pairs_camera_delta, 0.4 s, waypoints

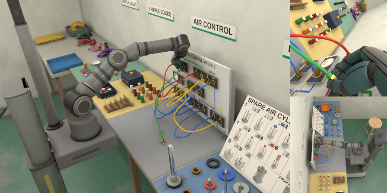R 189 -149 1513, 39 73 56, -45 -38 81, 9, tips 14 30 105, 18 51 105, 4 51 105. Base. Camera 881, -12 -87 -48

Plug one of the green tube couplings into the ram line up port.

position x=-1 y=-7 z=-5 rotation rx=+0.1 ry=-0.1 rz=-0.1 grip=-9 thumb thumb_x=-2 thumb_y=+10 thumb_z=-4 index index_x=-1 index_y=-6 index_z=-2 middle middle_x=+1 middle_y=-2 middle_z=-1 | base forward=+0 left=+0 turn_left=+0.0
